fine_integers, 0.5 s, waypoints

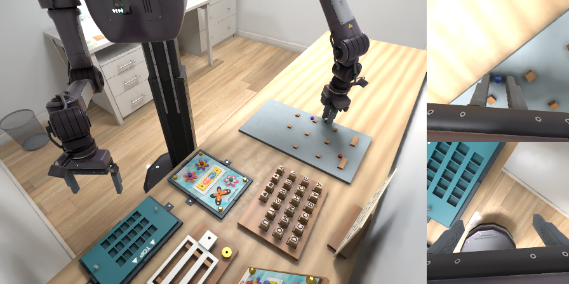R 519 -104 110, 17 -6 -98, -1 -100 6, 110. L 180 655 31, 0 0 -100, 99 10 0, 26. Base. Camera 876 243 646, -69 -4 -72, 0 100 -5
51890,-10367,10987,30731,-43,2658,11000,18014,65463,3137,21008,23303,32,2582,0,0,0

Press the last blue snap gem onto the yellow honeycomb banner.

51888,-10373,10972,30731,-43,2656,11000,18036,65492,2678,21007,23321,1,0,9,-9,0
